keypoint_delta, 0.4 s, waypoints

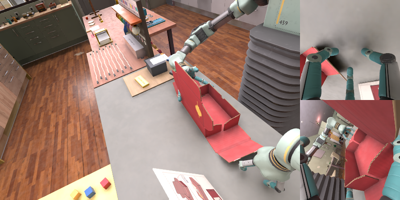R 106 547 613, 31 11 -94, -3 99 10, 142, tips 0 -101 133, 90 51 134, -90 51 133. L 228 619 232, -7 97 23, 29 24 -93, 65, tips 0 41 147, 35 -20 147, -35 -20 147. Base. Camera 650, -16 68 72, 97 23 0

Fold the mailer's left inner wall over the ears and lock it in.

R500500500t500500500i496499503m504499503 L488500533496503516495486521t500501499i500500500m500500500 B500500500
